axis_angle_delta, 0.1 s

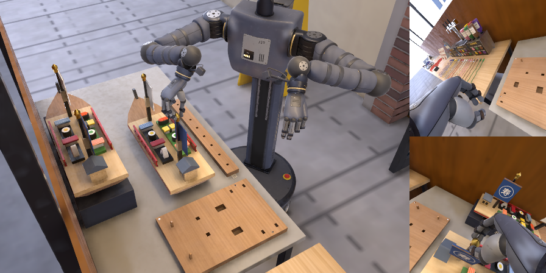R 598 -106 312, 11 22 -97, 84 -54 -2, 14, tips 16 32 125, 24 60 125, 6 62 126, -10 42 56, -22 42 51. L 535 291 336, 8 1 -100, -93 -35 -8, 13, tips 15 -33 124, 24 -61 125, 6 -61 125, -10 -40 66, -21 -39 59. Base. Camera 1518 523 1205, -65 -36 -67, -48 88 -1

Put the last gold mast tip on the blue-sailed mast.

right position: 0.0 -0.1 -0.6; gripper: 0.0; thumb: 0.1 1.7 -0.5; index: -0.2 -0.7 -0.2; middle: 0.0 -0.9 -0.4; ring: 0.0 0.0 0.0; little: 0.0 0.0 0.0
left position: 0.0 0.0 0.0; rotation: 0.27 -0.96 0.03 0.1; gripper: 1.3; thumb: 0.0 0.0 0.0; middle: 0.0 0.0 0.0; ring: 0.0 0.0 0.0; little: 0.0 0.0 0.0
